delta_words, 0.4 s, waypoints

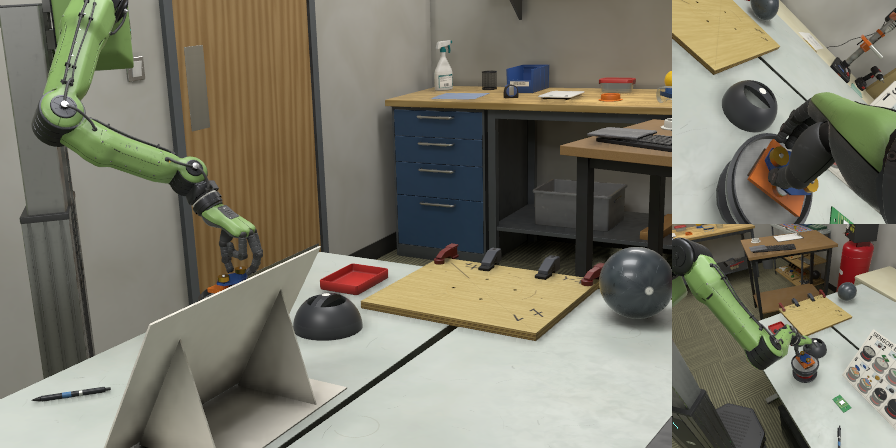R -230 563 1828, 1 100 -5, 90 -3 -44, 36, tips 14 19 125, 23 70 126, 6 70 126, -10 40 65. Base. Camera 1446, -1 25 97, 100 5 0

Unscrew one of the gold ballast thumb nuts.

R right 2 near 1 tipaway 5 cw 51 tipleft 1 close 5t501505500i500500500m500500500r500500501 B500500500
